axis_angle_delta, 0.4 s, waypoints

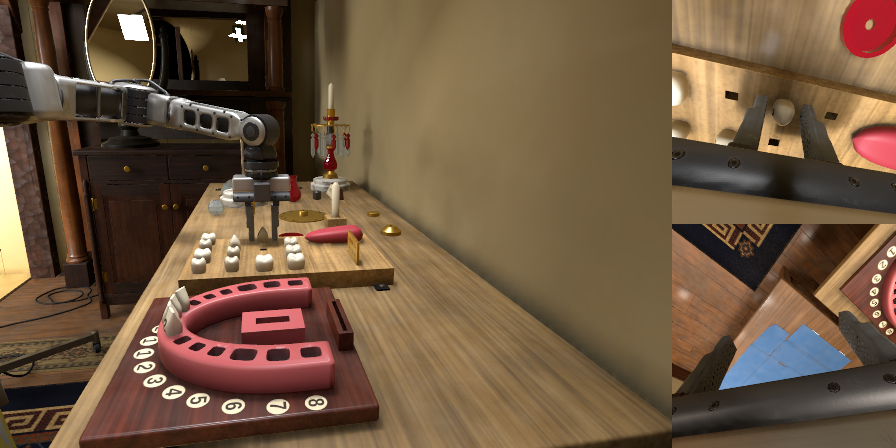R 395 -81 287, 0 0 -100, 0 100 0, 110. L 263 565 48, 0 0 -100, 79 61 0, 35. Base. Camera 779 -109 298, -44 86 -26, 89 46 1

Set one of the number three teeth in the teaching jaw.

right position: 0.0 0.0 0.0
left position: -0.1 0.0 -0.2; rotation: 0.36 -0.93 -0.13 0.1; gripper: 0.0
base: 0.0 0.0 0.0
